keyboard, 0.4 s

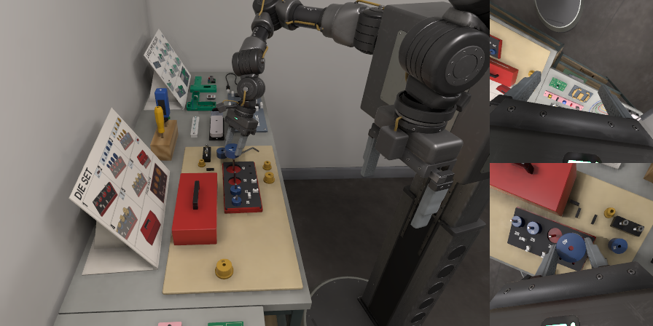R -28 631 949, -27 94 -21, -61 0 79, 50. L 230 334 388, 0 100 0, 32 0 -95, 110. Base. Camera 755, 1 59 81, 100 -2 0

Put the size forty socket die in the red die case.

R> d2 f13 w8 x10
